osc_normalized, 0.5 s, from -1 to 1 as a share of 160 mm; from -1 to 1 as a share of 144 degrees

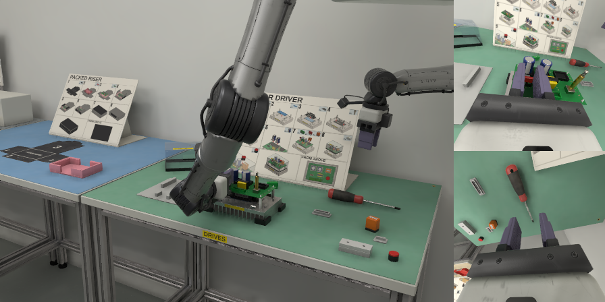R 293 -148 1028, 7 6 -100, 57 -82 0, 35. L 366 256 949, 64 -77 1, -77 -64 0, 18. Base. Camera -701 651 1349, 90 -34 -28, -35 -94 1

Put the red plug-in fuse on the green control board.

[0.000, 0.000, 0.000, 0.000, 0.000, 0.000, 0.25, -0.003, 0.001, -0.064, 0.000, 0.000, 0.000, 0.79, 0.000, 0.000, 0.000]
